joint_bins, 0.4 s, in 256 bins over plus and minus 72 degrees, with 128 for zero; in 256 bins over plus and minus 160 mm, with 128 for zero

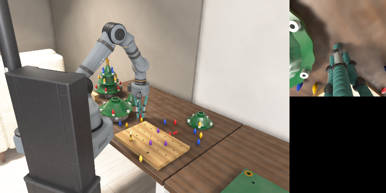R joints -41 70 37 112 -9 37 -101, 486 -73 24, 0 0 -100, 88 -47 0, 18. Torso joints 732. Base. Camera -592 -503 664, 85 32 -41, 36 -93 1

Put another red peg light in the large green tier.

128 128 127 128 128 129 128 27 128 128 128 128
